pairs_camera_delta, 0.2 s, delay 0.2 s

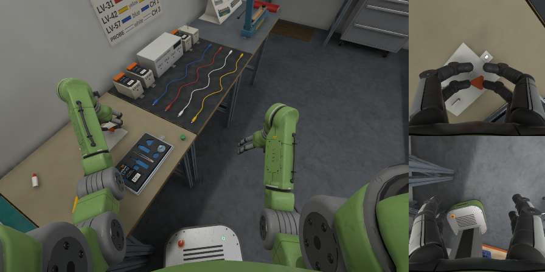R 225 64 753, -3 47 88, 99 15 -5, 126, tips 18 -74 147, 18 74 147, -18 74 147, -18 -74 147. L -408 -46 774, -4 35 93, 98 -18 12, 15, tips 18 17 130, 18 -14 129, -18 -19 131, -18 18 131. Base. Camera 665, 0 -54 -84

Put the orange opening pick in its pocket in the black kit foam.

R: position x=+0 y=+0 z=+0 rotation rx=+0.1 ry=-0.1 rz=+0.0 | L: position x=+94 y=+13 z=-27 rotation rx=-0.4 ry=+12.6 rz=+19.6 grip=+3 thumb thumb_x=+0 thumb_y=+0 thumb_z=+1 index index_x=+0 index_y=-3 index_z=+1 middle middle_x=+0 middle_y=+3 middle_z=-1 ring ring_x=+0 ring_y=-3 ring_z=-1 | base forward=+0 left=+0 turn_left=+0.0
